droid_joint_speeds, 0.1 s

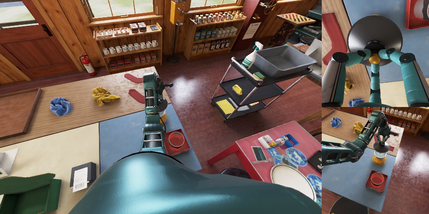R joints 13 38 81 -17 -83 -157, 603 -158 1078, 0 0 -100, -76 65 0, 19, tips 0 -19 151, 14 8 151, -16 9 151. Torso joints 825. Camera 99 -22 1710, 55 -18 -81, -31 -95 0

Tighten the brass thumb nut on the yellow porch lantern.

[-0.17, 0.37, -0.73, -1.05, -0.69, 1.96, 0.98, 0.000, -0.013, 0.006, 0.017, 0.010, 0.016, -0.017, 0.010, 0.015, 0.000]
